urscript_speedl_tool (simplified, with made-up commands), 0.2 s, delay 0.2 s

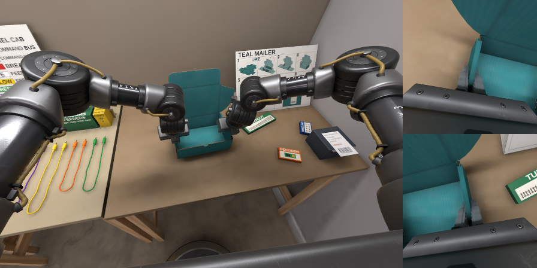R 107 558 487, -13 89 44, 97 1 25, 9. L -116 559 448, -13 89 43, 97 1 25, 9. Base. Camera 610, 0 77 64, 100 0 0

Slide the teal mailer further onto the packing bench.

right: speedl(in_tool([0.017, 0.002, 0.083, -0.44, 0.01, -0.20]), a=5)
right: rq_move(200)
left: speedl(in_tool([-0.012, -0.002, 0.056, -0.07, 0.01, 0.03]), a=5)
left: rq_move(237)
set_base([0.000, 0.000, 0.00])
